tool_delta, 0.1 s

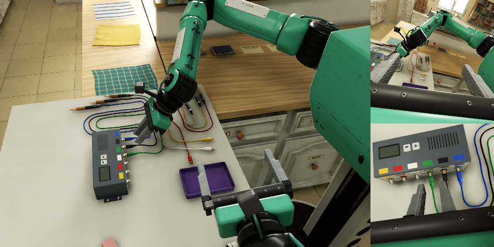R -120 666 653, -59 80 -13, -23 -1 97, 24. L 101 418 345, -13 7 99, 98 -16 14, 110. Camera 769, 2 68 73, 100 -3 0

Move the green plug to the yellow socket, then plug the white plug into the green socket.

R495496513500497500500 L500501500500500500500
